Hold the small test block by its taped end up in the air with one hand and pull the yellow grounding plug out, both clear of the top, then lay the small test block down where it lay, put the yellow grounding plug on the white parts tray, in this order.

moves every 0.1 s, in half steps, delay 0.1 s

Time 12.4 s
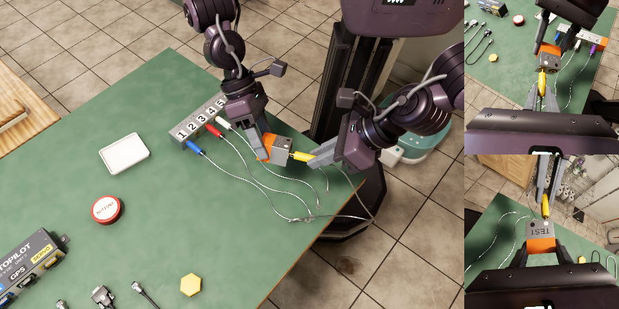C556 R513647352536577447471456415050e464584458 L534643344442580515533507594014e648583353

R480496506495504505500 L524502493504498493500
R482496509522504494500 L525502489475500501500
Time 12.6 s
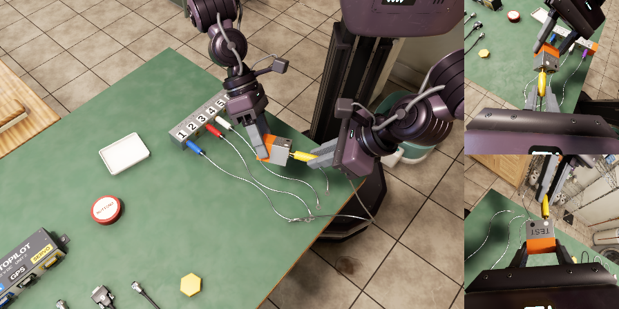C556 R513647352534573441473447419050e466583464 L534643344444580522533497594014e645583353

R484496509535504491500 L527502487462500505500
R484496511536504491500 L527502487464500505500
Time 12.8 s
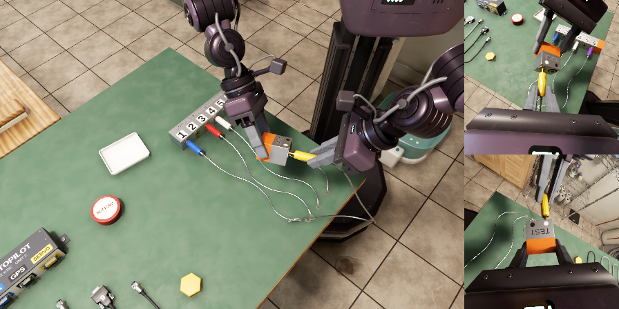C556 R513647353537577449471457414050e465583461 L534643344441580513533509594014e647583353

R482496511523504496500 L525502489478500500500
R482496509
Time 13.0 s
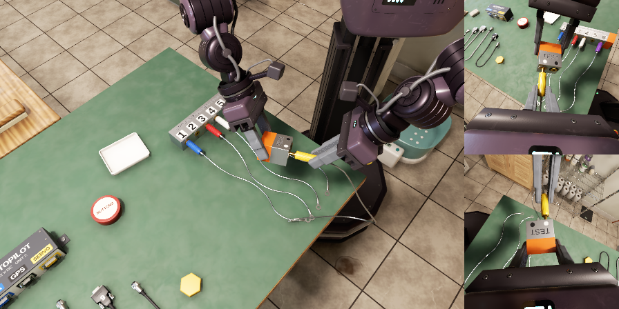C556 R513647353540581457470467410050e463583454 L534643344438578505532519593014e651584353

hold
R482496509502504502500
